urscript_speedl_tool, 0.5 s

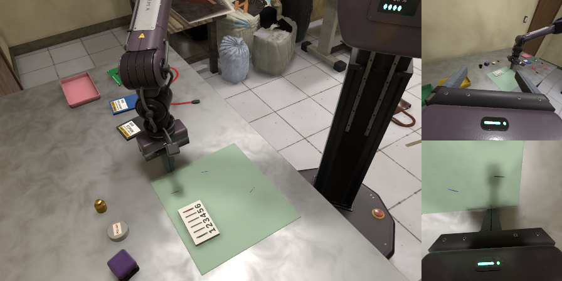R -137 612 525, 0 100 0, -87 0 -50, 0. L 321 300 226, -97 18 14, 13 -2 99, 110. Camera 624, -4 71 71, 100 5 0

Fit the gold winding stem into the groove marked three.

speedl(in_tool([0.003, 0.000, -0.018, 0.00, 0.00, 0.00]), a=5) # right
rq_move(255) # right
speedl(in_tool([0.000, 0.000, 0.000, 0.00, 0.00, 0.00]), a=5) # left
rq_move(0) # left
